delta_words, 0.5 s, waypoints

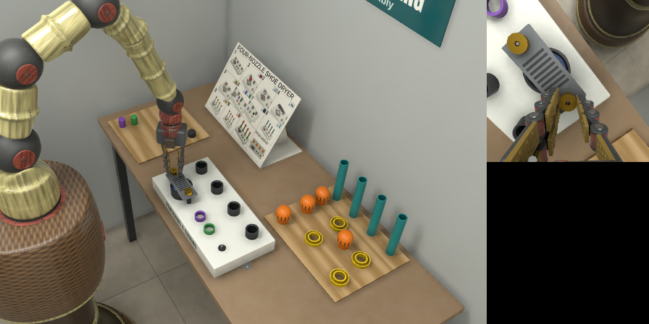R -182 1273 1312, -1 100 0, -100 -1 8, 25. Base. Camera 2144, 3 69 73, 100 -4 0

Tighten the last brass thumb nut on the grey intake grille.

R right 0 cw 30 close 3 B500500500
